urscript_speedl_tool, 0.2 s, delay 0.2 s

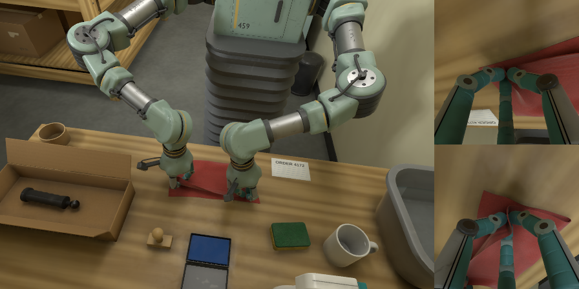R -79 654 413, 0 100 0, 17 0 99, 4, tips 0 -8 147, 9 6 148, -9 6 148. L 127 655 379, 21 98 -2, -98 20 -2, 5, tips 0 9 147, 8 -7 147, -9 -7 147. Camera 676, 5 75 65, 100 -6 0

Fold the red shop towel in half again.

speedl(in_tool([0.000, 0.000, 0.000, 0.00, 0.00, 0.00]), a=5) # right
rq_move(255) # right
set_thumb([0.000, 0.000, 0.000]) # right
set_index([0.000, 0.000, 0.000]) # right
set_middle([0.000, 0.000, 0.000]) # right
speedl(in_tool([0.000, 0.000, 0.000, 0.00, 0.00, 0.00]), a=5) # left
rq_move(230) # left
set_thumb([0.000, 0.000, 0.000]) # left
set_index([0.042, -0.024, -0.006]) # left
set_middle([-0.047, -0.025, -0.002]) # left
